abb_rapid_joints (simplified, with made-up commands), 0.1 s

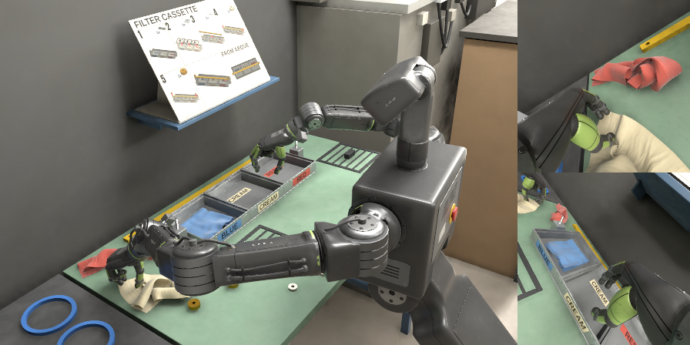R joints 68 62 -61 113 64 -59 27, 522 -223 145, 17 7 -98, 89 41 18, 44, tips 15 17 124, 24 76 125, 6 77 125, -10 41 66, -22 39 60. L joints 88 41 -107 73 58 -46 61, 655 282 16, 5 1 -100, -99 -16 -5, 33, tips 14 -21 125, 23 -70 126, 6 -69 125, -9 -40 66, -21 -39 60. Torso joints 370. Base. Camera -238 994 915, 48 -74 -48, -85 -52 -5
T_ROB_R: MoveAbsJ [68.4,62.3,-61.3,113.4,64.2,-59.2,26.9], v10, fine, tool0;
T_ROB_R: g_MoveTo 44.4;
T_ROB_R: Set_thumb [14.5,17.3,124.4];
T_ROB_R: Set_index [24.1,76.5,125.5];
T_ROB_R: Set_middle [6.4,76.8,125.2];
T_ROB_R: Set_ring [-9.8,40.6,65.5];
T_ROB_R: Set_little [-21.5,39.2,59.8];
T_ROB_L: MoveAbsJ [88.1,40.8,-106.8,73.4,57.7,-46.2,60.9], v10, fine, tool0;
T_ROB_L: g_MoveTo 32.8;
T_ROB_L: Set_thumb [14.0,-21.4,124.7];
T_ROB_L: Set_index [23.4,-69.6,125.8];
T_ROB_L: Set_middle [6.4,-68.7,125.3];
T_ROB_L: Set_ring [-9.4,-39.8,65.6];
T_ROB_L: Set_little [-21.1,-39.2,59.6];
Set_torso [369.7];
Set_base [0.0,0.0,0.0];

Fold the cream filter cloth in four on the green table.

T_ROB_R: MoveAbsJ [68.5,62.1,-61.3,113.2,64.3,-59.2,26.8], v10, fine, tool0;
T_ROB_R: g_MoveTo 44.6;
T_ROB_R: Set_thumb [14.6,17.4,124.4];
T_ROB_R: Set_index [24.1,76.2,125.5];
T_ROB_R: Set_middle [6.3,76.4,125.1];
T_ROB_R: Set_little [-21.3,39.0,59.4];
T_ROB_L: MoveAbsJ [87.3,40.6,-107.0,73.1,56.9,-45.6,61.6], v50, fine, tool0;
T_ROB_L: g_MoveTo 28.8;
T_ROB_L: Set_thumb [15.9,-24.9,124.7];
T_ROB_L: Set_index [23.4,-67.6,125.8];
T_ROB_L: Set_middle [6.4,-68.9,125.3];
T_ROB_L: Set_ring [-9.5,-39.8,65.7];
T_ROB_L: Set_little [-20.9,-39.2,59.7];
Set_base [-0.1,-0.2,0.0];
